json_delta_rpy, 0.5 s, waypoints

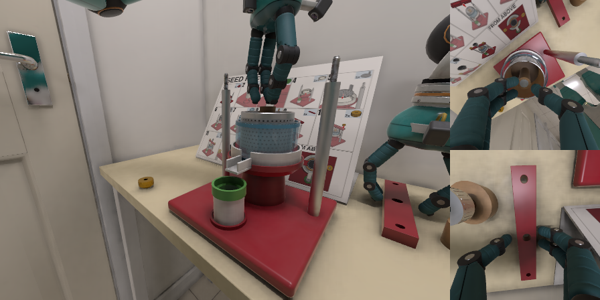R 548 -44 24, 0 7 -100, 13 99 7, 43, tips 0 -30 145, 12 29 147, -12 30 147. L 432 154 190, 0 2 -100, -71 -70 -2, 20, tips 0 18 145, 12 -18 146, -12 -19 146. Base. Head 34 15. Camera 170 53 174, 80 55 -26, 56 -83 0

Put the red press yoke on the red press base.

{"right": {"position": {"x": 0.0, "y": 0.2, "z": -4.6}, "rotation": {"roll": 0.1, "pitch": -0.1, "yaw": 0.0}, "grip": 0.10, "thumb": {"thumb_x": 0.0, "thumb_y": 19.5, "thumb_z": -5.6}, "index": {"index_x": 0.0, "index_y": -14.2, "index_z": -3.5}, "middle": {"middle_x": 0.0, "middle_y": -14.6, "middle_z": -3.6}}, "left": {"position": {"x": -53.5, "y": 69.3, "z": 28.4}, "rotation": {"roll": -0.3, "pitch": 0.2, "yaw": 10.4}, "grip": 0.29, "thumb": {"thumb_x": 0.0, "thumb_y": 9.0, "thumb_z": 0.0}, "index": {"index_x": 0.0, "index_y": -8.9, "index_z": 0.2}, "middle": {"middle_x": 0.0, "middle_y": -7.0, "middle_z": 0.0}}, "base": {"forward": -0.1, "left": 0.0, "turn_left": 0.0}, "head": {"pan": -0.2, "tilt": 0.0}}
